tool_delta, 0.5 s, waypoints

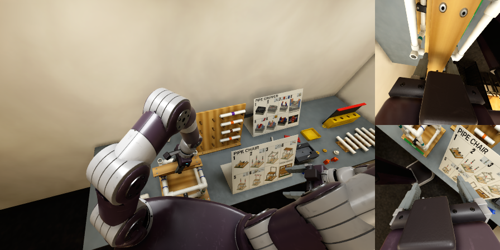R 392 599 199, -48 84 24, 44 0 90, 94. L -53 717 317, -32 94 -10, 29 0 -96, 44. Base. Camera 988, 0 78 63, 100 0 0

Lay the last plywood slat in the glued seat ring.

R500500500500500500500 L530539531501499503490
